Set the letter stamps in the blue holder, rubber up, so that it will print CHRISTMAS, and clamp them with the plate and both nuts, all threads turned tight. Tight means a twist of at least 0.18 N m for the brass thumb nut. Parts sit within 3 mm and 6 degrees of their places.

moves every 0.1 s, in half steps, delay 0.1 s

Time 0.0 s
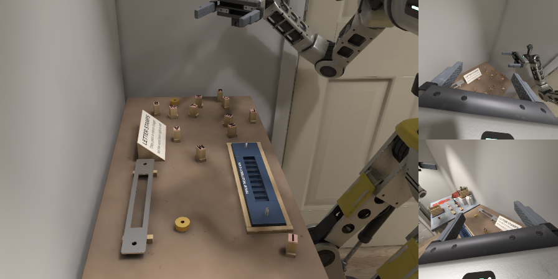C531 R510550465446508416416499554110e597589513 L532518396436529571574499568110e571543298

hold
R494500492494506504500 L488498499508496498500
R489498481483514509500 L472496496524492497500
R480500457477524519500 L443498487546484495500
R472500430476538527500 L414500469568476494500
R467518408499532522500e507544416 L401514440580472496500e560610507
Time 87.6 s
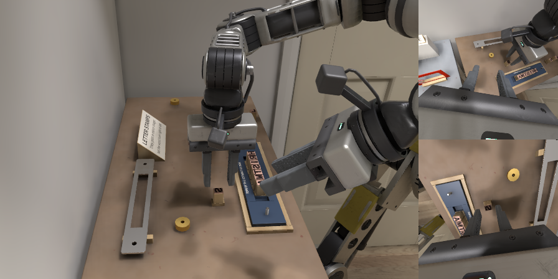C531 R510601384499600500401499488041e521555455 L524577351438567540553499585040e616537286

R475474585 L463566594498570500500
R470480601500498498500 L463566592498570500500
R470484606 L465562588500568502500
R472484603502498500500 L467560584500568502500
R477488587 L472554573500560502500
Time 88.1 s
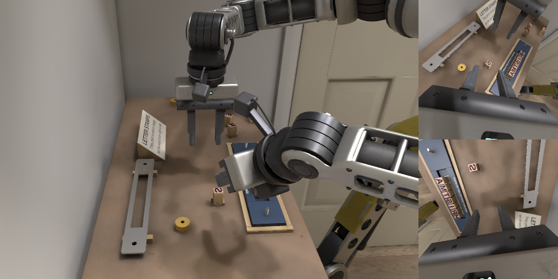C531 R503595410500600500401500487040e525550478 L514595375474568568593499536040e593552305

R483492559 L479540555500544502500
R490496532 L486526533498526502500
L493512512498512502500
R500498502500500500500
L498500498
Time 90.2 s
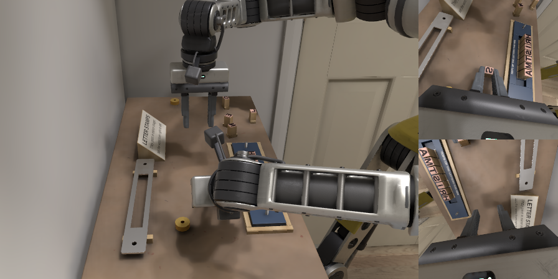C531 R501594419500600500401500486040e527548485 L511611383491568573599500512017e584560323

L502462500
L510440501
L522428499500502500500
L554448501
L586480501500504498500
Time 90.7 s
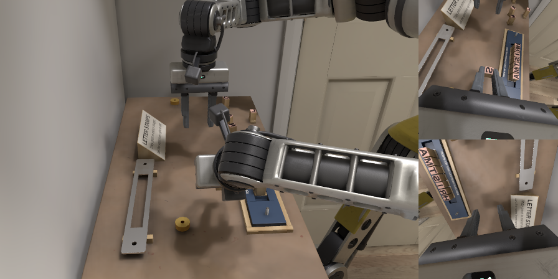C531 R501594419500600500401500486040e527548485 L515598383491568573599501511017e587554314

L588506501500504498500
L568518502500504500500
L538516502
hold
hold
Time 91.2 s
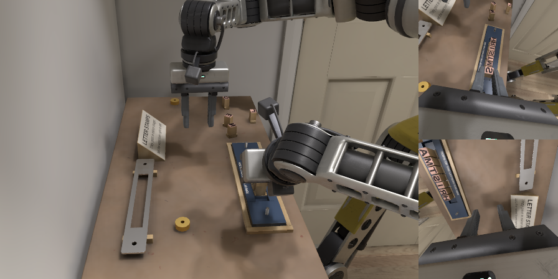C531 R501594419500600500401500486040e527548485 L532600383493568573600500509017e596556304

hold
hold
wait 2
L500500502
hold
hold
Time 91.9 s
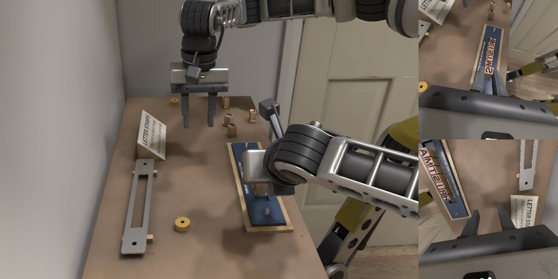C531 R501594419500600500401500486040e527548485 L531600384493568573600500509017e596556305

hold
L502504500500496500500
L504510500502490500500
L502526500
L500536500500496500500e502512504
L500538502e500510506
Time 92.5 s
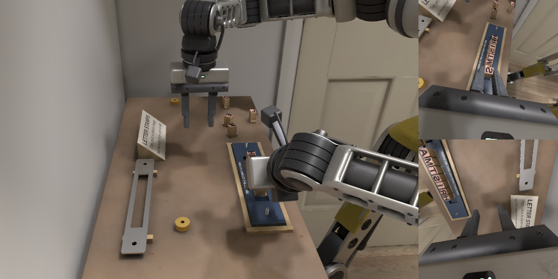C531 R501594419500600500401500486040e527548485 L532605384490568573599500514017e597558304

L500530500
L500522500
L500516500
L500512500
hold
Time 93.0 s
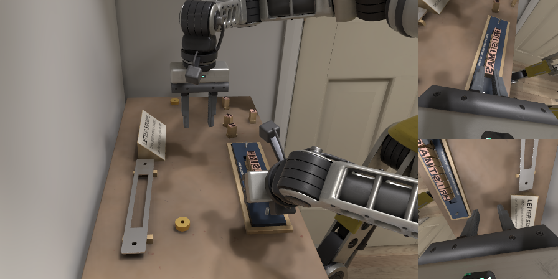C531 R501594419500600500401500486040e527548485 L532610384490568573599500514018e597560305

hold
hold
L500486500
L500468500
R500500500 L500448500
L498440500500498500500
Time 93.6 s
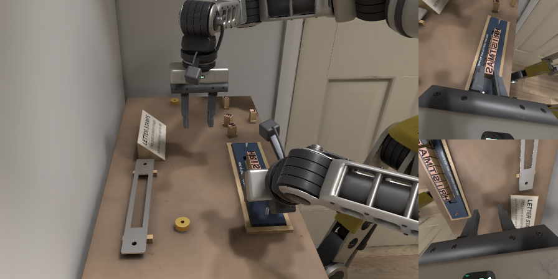C531 R501594419500600500401500486040e527548485 L532604384489568572599500514017e597557304

L488448503500484500500
L476466505500468498500
L464484506500452498500
L456494506500440500500
L454500507500438502500e488478503
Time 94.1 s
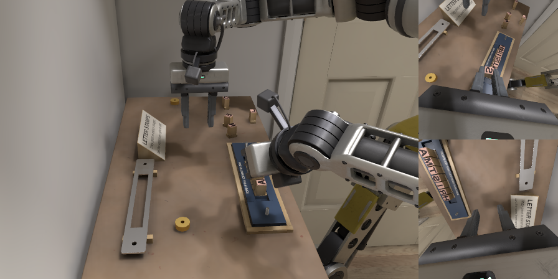C531 R501594419500600500401500486040e527548485 L526596385471569566591500540017e596550301

L456500508500440500500e489514515
L456502504502438500500e489536525
L454504501502434500500e484544537
L454508499500434502500e477546549
L466526500500450502500
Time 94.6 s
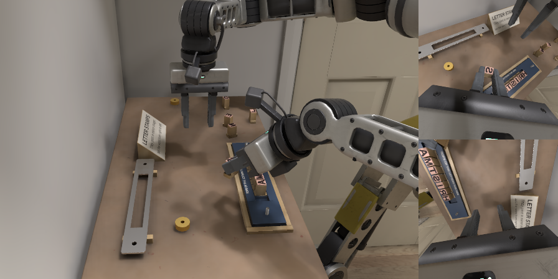C531 R501594419500600500401500486040e527548485 L514597386439568540555500584017e592557309

L480544499500470502500
L492554498
L498554498500496500500
L500542500
L502526500
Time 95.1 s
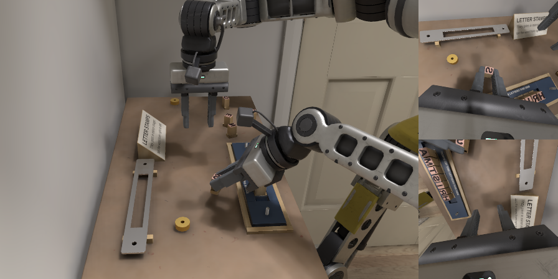C531 R501594419500600500401500486040e527548485 L510609386432568527537500593017e593567315

L500514500
L500508498
hold
hold
L500502500500500500515
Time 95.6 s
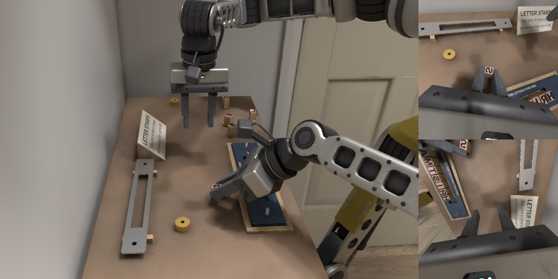C531 R501594419500600500401500486040e527548485 L510611386432568528538500593017e593568315

hold
hold
hold
R500500502 L500496500
R495500518 L500484500
R488500539 L500470500
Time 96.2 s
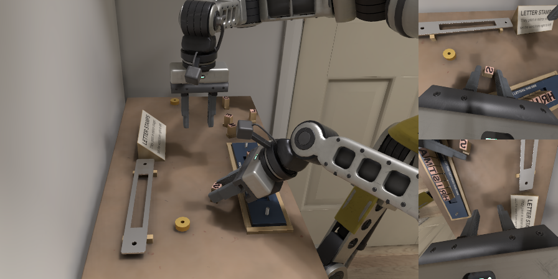C531 R500594420500600500401500486040e528548486 L510610386432568528537500593032e593567315

R480500569 L500452500498500498500e486468491
R473500595 L500442502498500494508e480456493
R470500608 L496456502491502479500
R470500610 L494482504484504461500
R473500597 L492504504477506447500
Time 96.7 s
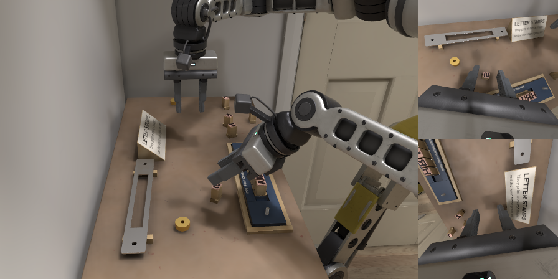C531 R494594441500600500401500486040e537542501 L510600386440576525538500592040e585555317

R478500577 L496512504473506440500
R487500545 L500508504479506451500
R493500518 L502504504488504469500
R498500502 L500502500495502486500
L500502498498500496500
